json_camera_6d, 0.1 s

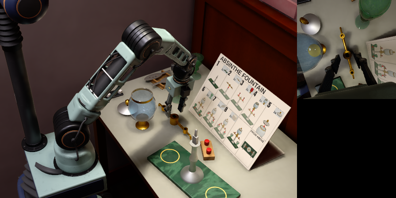R 107 44 1763, -9 67 74, 86 -32 40, 51. Base. Camera 1222, 0 -77 -63
{"arm": {"position": [0.107, 0.044, 1.763], "rotation": [-0.505, -0.671, 0.543, 0.858, -0.323, 0.398], "gripper": 0.051}, "base": [0.000, 0.000, 0.000]}

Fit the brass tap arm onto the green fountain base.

{"arm": {"position": [0.108, 0.050, 1.768], "rotation": [-0.504, -0.671, 0.544, 0.859, -0.323, 0.397], "gripper": 0.051}, "base": [0.000, 0.000, 0.000]}
